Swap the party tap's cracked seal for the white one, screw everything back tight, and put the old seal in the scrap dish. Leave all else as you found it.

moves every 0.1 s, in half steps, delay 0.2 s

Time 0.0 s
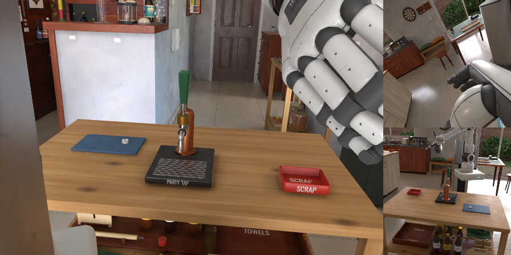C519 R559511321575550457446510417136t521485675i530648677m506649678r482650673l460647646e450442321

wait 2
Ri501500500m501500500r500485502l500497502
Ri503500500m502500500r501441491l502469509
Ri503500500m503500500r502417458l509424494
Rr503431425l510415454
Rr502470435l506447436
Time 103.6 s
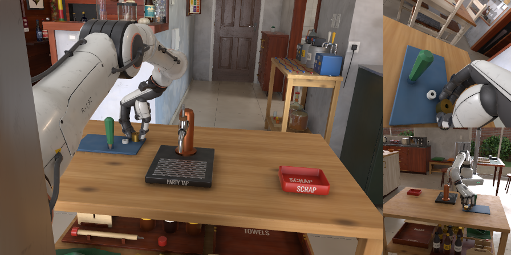C519 R455598513500600500417500556024t521543676i533588677m508590678r485561579l469559572e465514400

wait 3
R500500497t502517495i498491498m500491497
R500504497500502500500t500503500i500499500m500498500
Rt500499500i500501500m500501500r501500500l499500500
Rt500499500i500501500m500502500
Rt500499500i500502500m500502500
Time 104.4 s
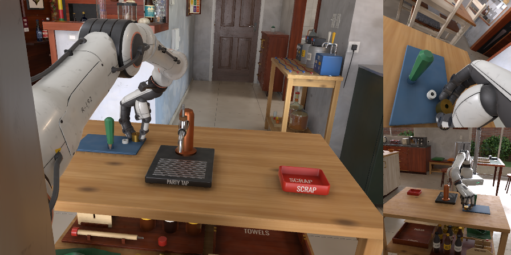C519 R455598513500600500418500557027t521541677i534589678m508590678r486561579l469559572e465514400

R500496497t500498500i500503500m500502500r499500500l501500500
R500486497t500493500i500508500m500507500r499499502l501500502
R500472500t500490500i500510500m500509500r499499505l502497507
R500460500i500508500r500497510l501498505
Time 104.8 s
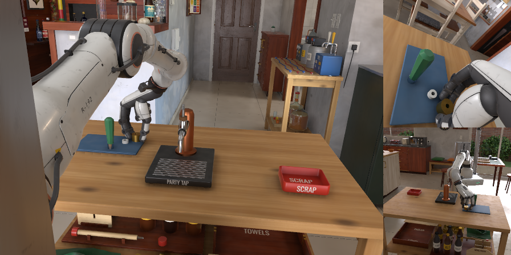C519 R455599513500600500418500557032t521539677i534592678m508593678r486561579l468559572e465514400

R501456496501500498500t501502500i500501500m501499500r500497512l502497510
R506454487510498498500t501513499i500494500m500494499r500498507l501499506
R511454478521498497500t500504500i500499500m500498500r500500504l501499505
R516454469528500495500t500502500i500499500m500499500
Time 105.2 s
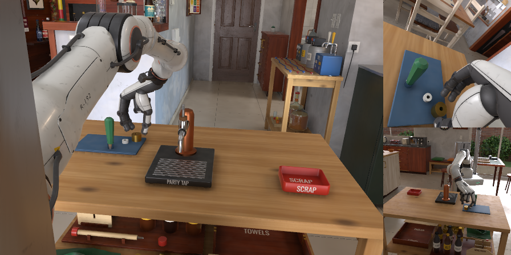C519 R456591513501600501417500556044t521534677i534600678m509599678r486557591l470556582e465511399

R520456464534500495500t501510498i499495499m500494499r500500499l501500499
R521458463534500495500t500503500i500498500m500498500r500499500l501500500
R524462460535500493500t501511497i499494499m500494498r500500497l500501498
R524462457535500493500t499493501i501501500m500502500r500500501l500500501
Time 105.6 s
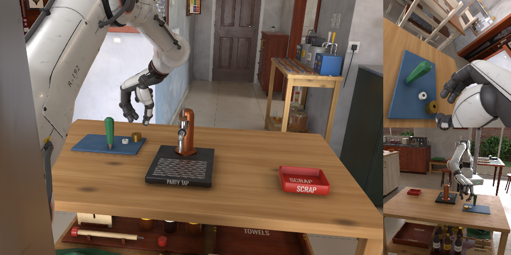C519 R460581508504597524417490555029t522544676i533594677m509594677r486557593l470555583e464491386

R526460454536500494500
R534454448535500493500i501503501m500503501
R541448440532498493500i500501501
R547440435522498495500
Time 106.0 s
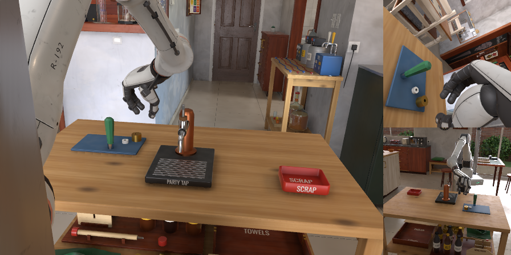C519 R466572500509586550417479551033t521540676i534595677m509595677r486557593l470555584e463476370

R554434433
R555434439487500502500
R551442446471498507500
R547450454461498509500
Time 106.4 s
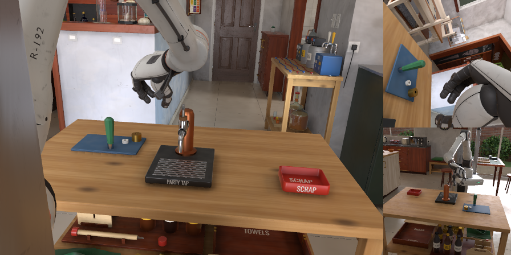C519 R477558487511578562416474547036t521538676i534595678m509595678r486557594l470555584e463467354

R544460458458500509500
R538466464458500509500
R539472467458500509500
R540480466460500510500
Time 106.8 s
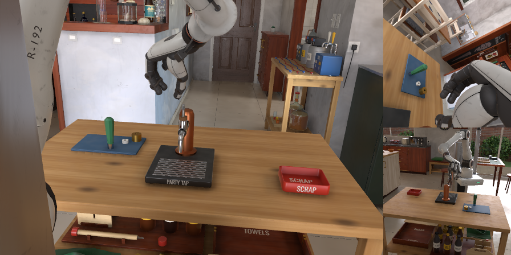C519 R487549476505592540417482552036t521538676i534595678m509595678r486557594l470555584e465466350

R538488464462500510500
R534494466467500508500
R532504469472500505500
R522508477480502504500
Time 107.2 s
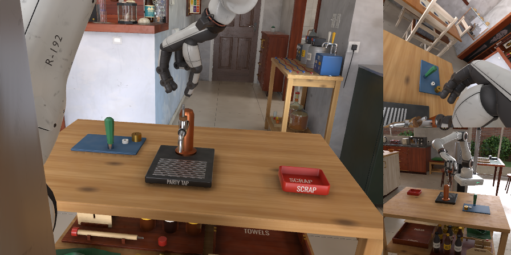C519 R495546467498599514417491555036t521538676i534595678m509595678r486557594l470555584e471471357

R510504488
hold
hold
hold
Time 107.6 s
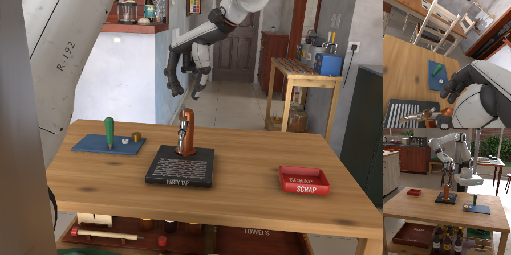C519 R499547463496600504418494556036t521538676i534595678m509595678r486557594l470555584e475474361

hold
R497516492t500502500i500496499m500498500
R495534485500498500500t500505500i500494499m500496500
R495544485i500495500m500496500
R496542489t500501500i500501500m500501500
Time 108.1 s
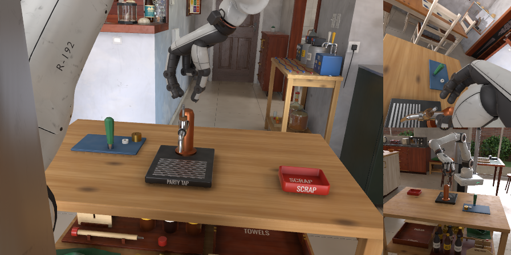C519 R498549462496600503418495556033t521539676i534593678m509594678r486557594l470555584e475474361

R498542493t501509498i499496499m500496499r500500498l500500499
R498536496t500501500i500498500m500498500r500500501l500500501
R498530496t500502501i500497501m500496501r500500501
R500520497t499500501i500498501m500497501r500500501l501500501
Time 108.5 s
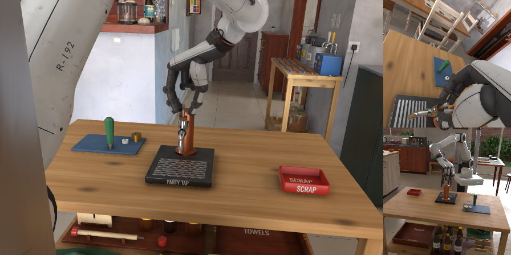C519 R498559460496600503417495556022t522546676i533589677m509591677r486557593l469555584e475474361

R500510497t500503500i500495500m500496500
Rt500505500i500494500m500494500
Ri500499500m500495500
Rt500504500m500500499
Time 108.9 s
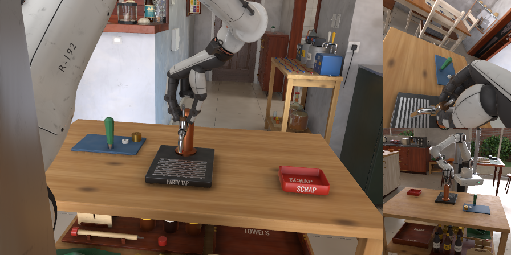C519 R498563460496600503417495556017t521547676i534586678m509586678r486557594l470555585e476475362

Rt500502500i500501499m500501499
Rt501515495i498489497m500491496r500500498l500500498
Rt503528489i497481494m499483493r500500496l501500496
Rt503528489m499483493r500500496
R498496499t504531487i497482493m499481492r500500496l501501496
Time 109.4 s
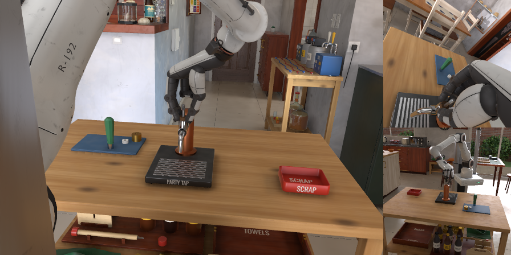C519 R498563460496600503417495556011t522552676i534584678m509585678r486557593l470555584e476475361

R500490497t504530488m499482492r500500496l501501496
R500484497t503526490i496485495m499484493r500500496
R498478499t503528488i496484494m499483491r500501496l500501497
R498470499t504532486i496482493m500481491r500501496l500501497
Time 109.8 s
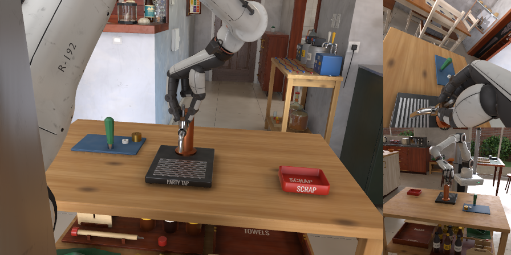C519 R498563460496600503417495556008t521553676i535582678m508584678r486557587l470556578e476475361

R498468499t504537483i496480492m500481490r500501496l500501497
R498466499t504538482i495479491m499480490r499501496l500501497
R498468499
R500472497r499502498l500501498
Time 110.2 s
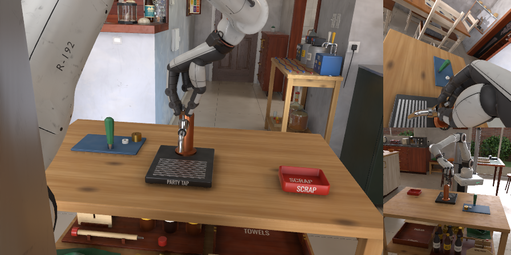C519 R498558460496600503417495556008t522553676i535582678m509583678r486558583l470558575e475474361

R498480499
hold
Rr500502499l500501500
hold
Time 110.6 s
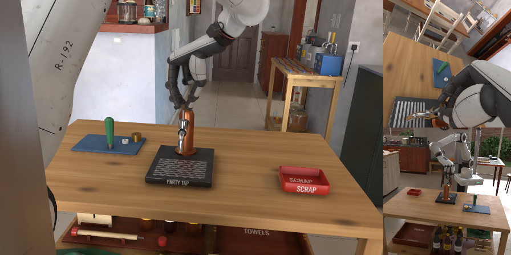C519 R498554460496600503417495556007t522554676i534583678m508582678r486559580l469559572e475473360

Rt503535484m500482491
R500488497t502532486i496481492m500483492
R500482497t502530487i496482493m500484492
R500476497t502529488i497483493m499485492
R498474496t502528489i497484494m499485493
R498478496t502527489m499486493
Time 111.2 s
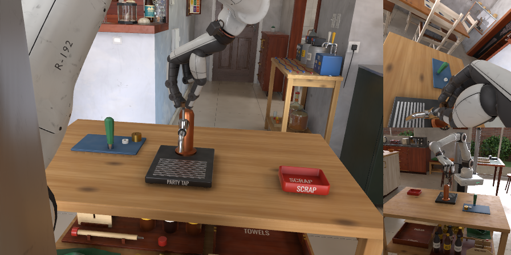C519 R498553460496600503417495556008t522553676i534582678m509583678r486561579l469560572e475473360

R498486496t501526490i496485495
R498492499m500487494
R498496499
Rt501526490i497485494
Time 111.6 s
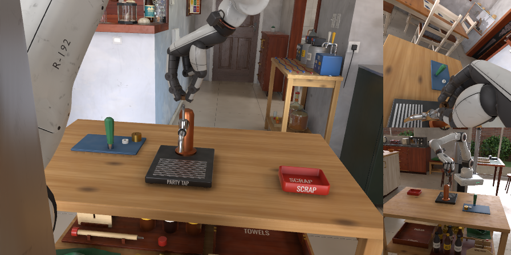C519 R498548460496600503417495556008t522553676i534582678m508582678r486561579l469560572e474473359

Ri497486494
R503498497501500498500t501524491i497487495m499488495
R521496491506500492500t501521493i497489496m499490496
R541494485513500488500t501518494i497490497m500491496
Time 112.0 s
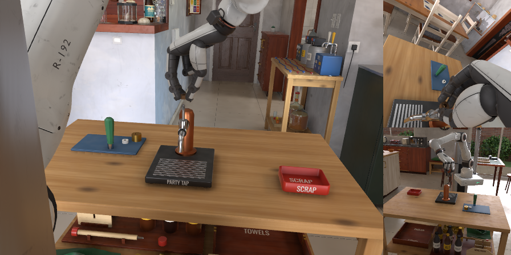C519 R498548460496600503417495556008t522552676i534582678m509582678r486561579l469560572e474473359

R554500480520502483500t501517494i498491497
R558512478525502480500t501516495m500492497
R561522478526500475500t500515495i498491497
R565528476528500474500t500514495m500493497
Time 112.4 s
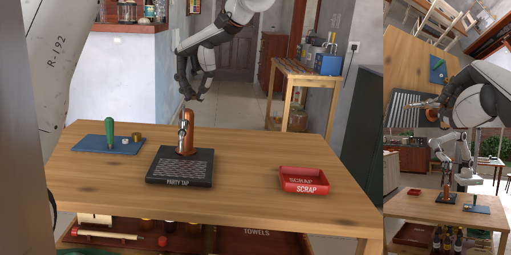C519 R506548458504599512417497556009t521552676i534582678m509583678r486561579l469560572e473470354

R570534476528500477500i498492497
R579540475527500478500
R586546476520500483500
R588548478513500488500t501514496
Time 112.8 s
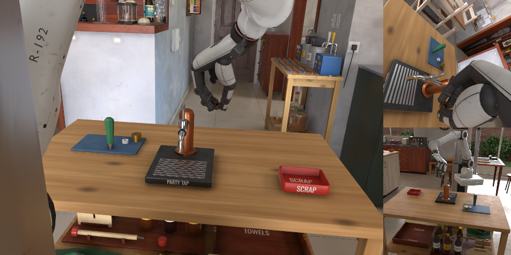C519 R521554455521592532417499556009t521552676i534582678m509583678r486561579l469560572e472467346

R588550480i498493498
R589550482497502500500t501513496
R591550483492502503500
R590548484488500505500
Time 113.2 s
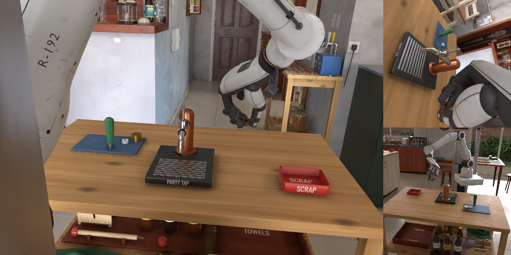C519 R541564451529586542417501556010t521551676i534582678m509583678r486561579l469560572e480470347

R590550484483502504500
R585550486483502504500
R580546487485502503500
R574542487487502500500
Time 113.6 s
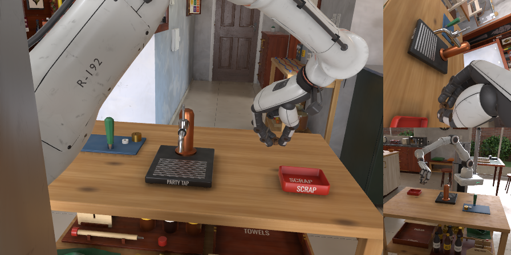C519 R561575448525591534417502556010t521551676i534582678m509583678r486561579l469560572e496482354

R559534490491502498500
R543526492495502496500
R522512495498502496500
hold
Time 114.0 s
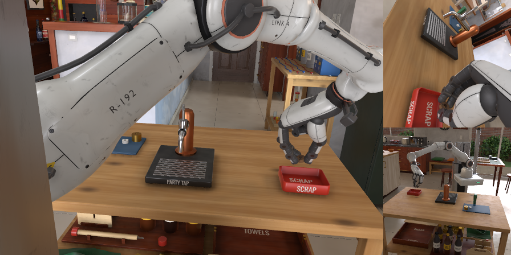C519 R578585445523594525418506556010t521551676i534582678m509583678r486561579l469560572e509498359

hold
hold
hold
hold
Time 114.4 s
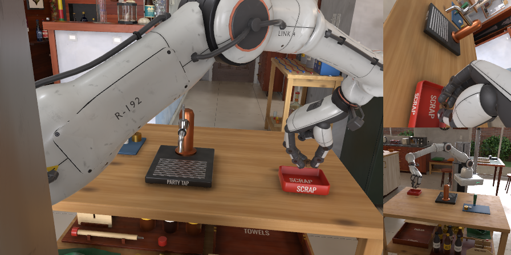C519 R581587444525594524418507557010t521551676i534582678m509583678r486561579l469560572e511500360

R499498502
hold
hold
hold
R494516495
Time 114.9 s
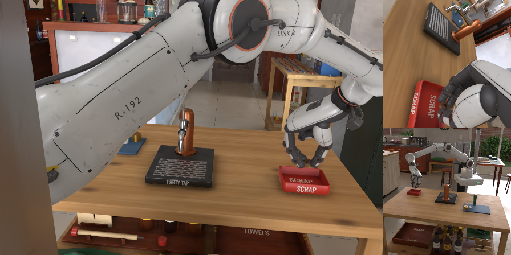C519 R581587444525594524418507557010t521551676i534582678m509583678r486561579l469560572e511500360

R492534491
R494540492
R497532497
R498528499
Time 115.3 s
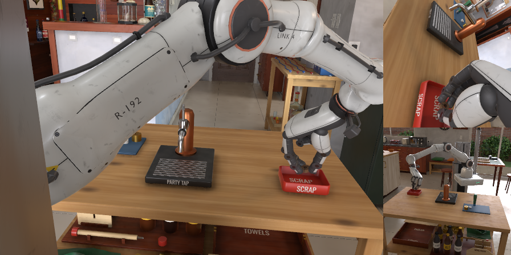C519 R580592443525594524418507557010t521551676i534582678m509583678r486561579l469560572e511500360

R498520499t500510497i499494498m500495498
R498510499t500503499i500498499m500498499
Rt500499500i500501500m500501500
Rt500499500i500502500m500501500
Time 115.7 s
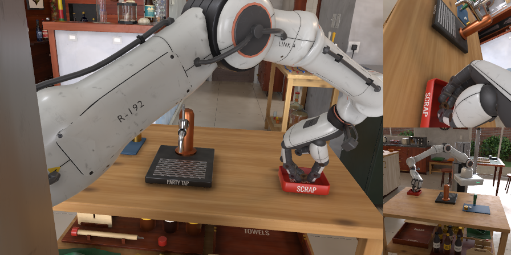C519 R580598443525594524418507557010t521551676i534582678m509583678r486561579l469560572e512502360

R498498499500502500500t500498500i499502500m500502500
Rt500498500i500502500m500502500
R498494499i500502500m500502500
R498480499t500495500i500505500m500505500r500499502l500499502
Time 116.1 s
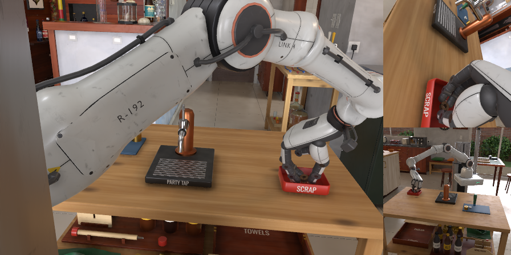C519 R580598443525594523419507558015t521548676i534585678m509585678r486561579l469560572e512502360

R498462499498498499500t500496500r500497509l501497507
R498452499r500499507l501498505
R497454500r500499504l501498507
R498472499r500500503l500500504
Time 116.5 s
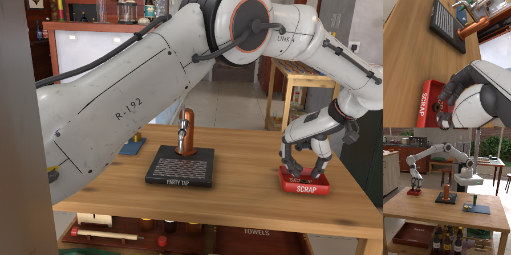C519 R580593443525594523418508557024t521544676i534589678m509590678r486559585l469557577e511500360

R497488500l500500502
Rm500499500r500500503l501500502
Rr500500503
R498498499l501500502
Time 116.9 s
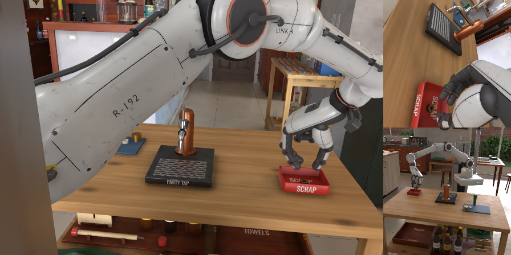C519 R580588443525594523418508557025t521544676i534590678m509590678r486558589l469557581e510499359

Rt500493502i499509502m500495496r500499502l500499502
Rt500476504i497528504m498480479r500499502
Rt500456502i495543502m499471453l501499501
Rt500451497i491545496m500482445
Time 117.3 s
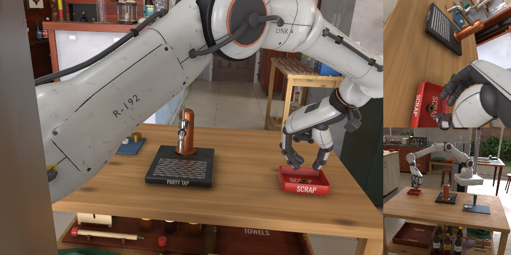C519 R580588443525594523418508557030t521539678i533596680m509586675r486558592l469556584e510499359

Rt501465495i492530494m502495454
Ri493514496m501501476
Rm501500490
hold
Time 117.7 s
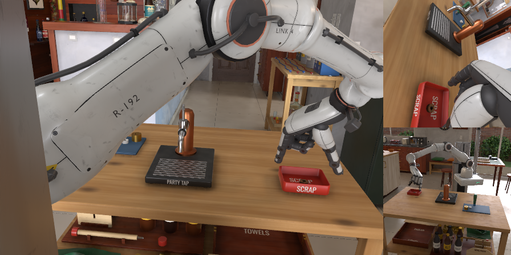C519 R580588443525594523418508557095t521487676i524646677m509562611r486557593l470555585e510499359

Ri500501500m500500499
hold
hold
hold
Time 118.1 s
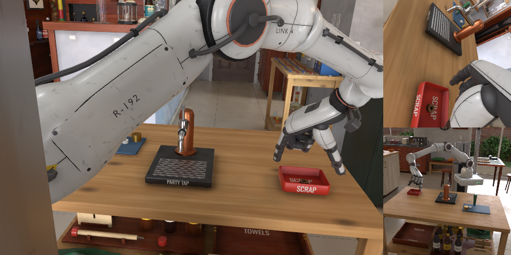C519 R580588443525594523418508557100t522484675i521649676m509562606r486557593l470555585e510499359

R488470505504500501500t500503501i500497501
R475440510507500501500t500508502i500492502
R457420516510498501500t500511501i500489501
R444420523513498503500t499512501i499489501
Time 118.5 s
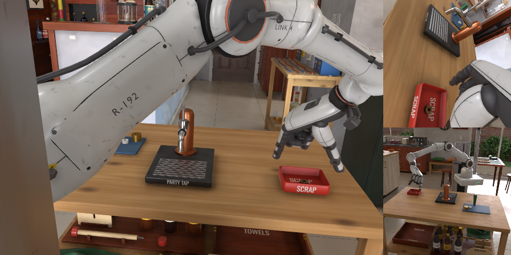C519 R578584444525594525418506557097t522486676i522647677m509562606r486557593l470555585e509497359

R433422529516498503500t499510500i499488500
R426430534517496501500t500510500i500488500
R419438536518496500500t500510500i500489500
R413448537518498500500t500510500i500489500
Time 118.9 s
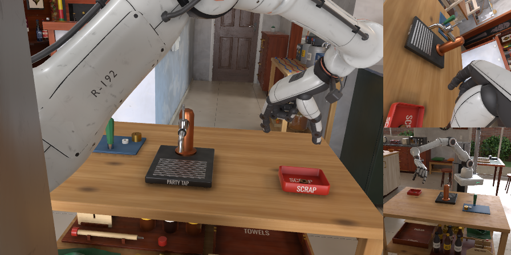C519 R566567450524591535417500556074t521501677i521630678m509562606r486557593l470555585e500486356

R408454540520498498500t500509500i500489500
R405460543520498498500t500509500i500489495
R403468543517498499500t500509499i500488486
R403474543514498499500t500508495i502488479
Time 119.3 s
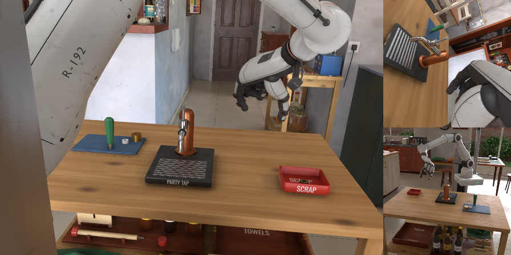C519 R547556460524585548416493555054t521513677i521615678m509562606r486557593l470555585e487475352

R400480546514498499500t500509490i502490485
R400488546511498499500t501509483i502491493
R399494548507498498500t500505489i500497499
R400500546504498498500t501505488i501496499
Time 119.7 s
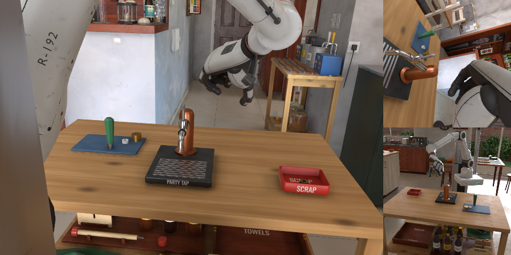C519 R526551470525579556416489553034t522525670i523599657m509562606r486557593l470555585e475468349

R399506548t501509493
R400512549499500502500t500501501m500500499
R402518550493500505500t500502502i501495498m500500497r500500498l500500498
R406524548489498507500t501501498i499500500m499500500r500500501l500501500
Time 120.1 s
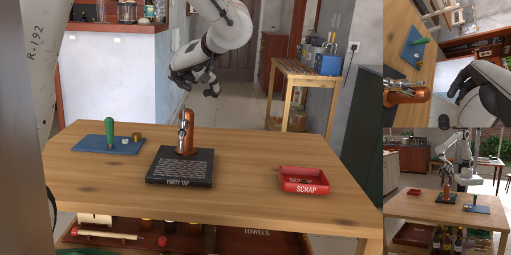C519 R504552481526578557416489553022t523534655i524595656m509562606r486557593l470555585e467466349

R409532548486498507500t501503496i499501501m500500501r500500501l500500501
R409540548482500508500l500500501
R413548547478500510500t500501499
R418552546476498513500t501505499i501496499m500500498r500500498l500500498
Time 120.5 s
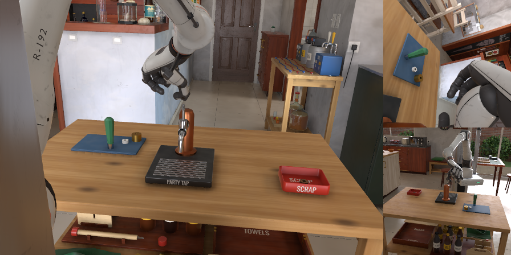C519 R483559491522584549416491554021t524536655i524594656m509562605r486557594l470556585e463468355

R425560544474498515500t500503500i500500499m500500501r499500500l501500500
R430568542473500516500i500501500m500500501
R435574539472500518500r500500501
R439582537472498518500
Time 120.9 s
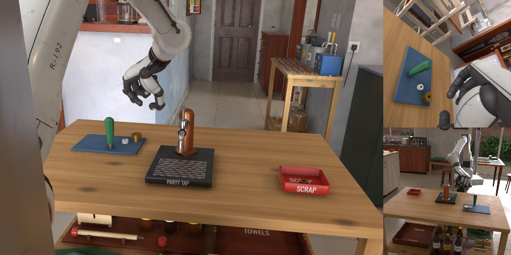C519 R465572500514594531417494555017t524539654i524593656m509562605r486557593l470556584e462476370

R450584531473498516500
R458580525477500515500
R469566518485502511500
R477552512491500508500
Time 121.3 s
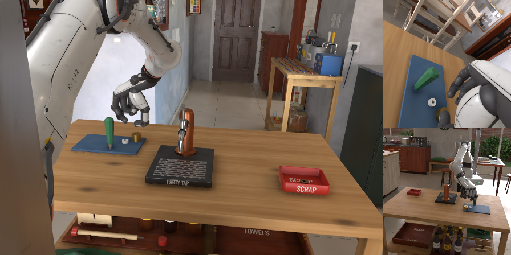C519 R452590507502600509417497556017t524539654i524595657m509562606r486557594l470555585e462494389

R490526505496500505500
R500508500
R501496498
hold
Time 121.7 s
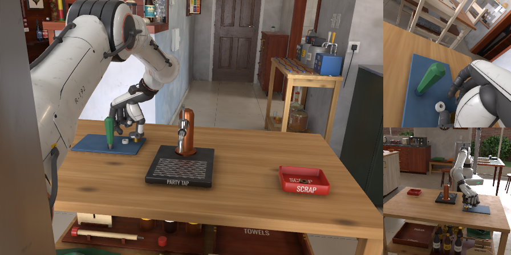C519 R448599509497600501417497556017t524539654i524595657m509562606r486557594l470555585e462506397

Rt501502500i500498500
R500502497502500501500i500498499m500500499r500500499l500500499
R498506496i500498500m500501500r500499500l500500499
R497510495i500498499m500500499r500500499
R495510496t500503499i500497499m500500496r500501496l500501497
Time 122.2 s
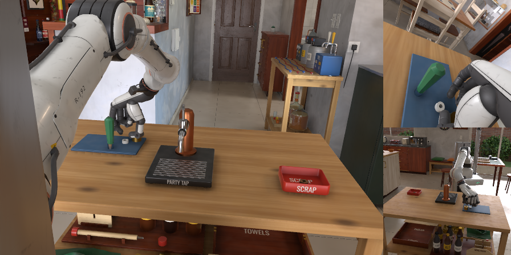C519 R448599509497600502417496556015t524541654i524593656m509562605r486557594l470555585e462506397

R497508495t500499500i500499500m500500501r500500501l500500501
R498508496i500501501m500500502r500500502
R500508497t500498501
R500510497
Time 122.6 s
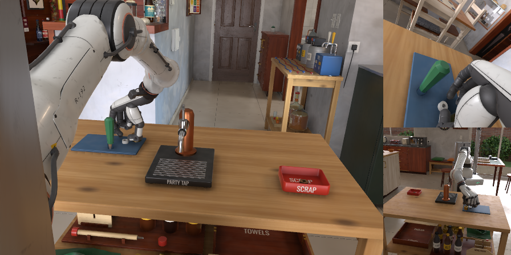C519 R447602508496600502417496556013t525542654i525591656m509562603r486557591l469556583e462506397

R500508497
R498508499
R498508499
R500506497
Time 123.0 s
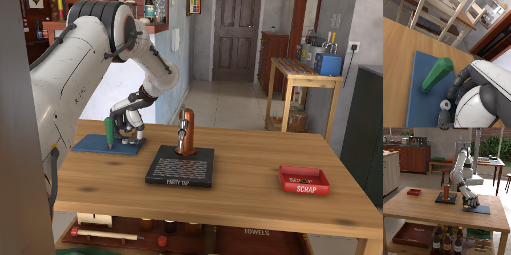C519 R447604508496600502417496556015t524540655i525593657m509562605r486557594l469555585e462507397

R500498497
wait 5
Rt500506500i501495500
hold
R498498499502502501500i500495500
